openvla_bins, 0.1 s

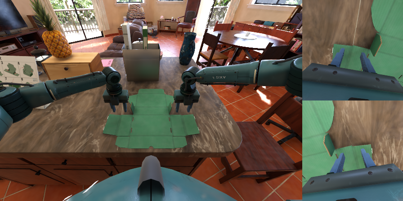R 171 50 608, 3 73 68, 100 -2 -2, 50. L -169 49 609, -2 72 69, 100 0 3, 50. Base. Head 0 43. Camera 511, 0 -73 -68

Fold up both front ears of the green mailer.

132 141 116 128 128 128 117 125 142 115 127 128 128 115 128 128 128 128 128
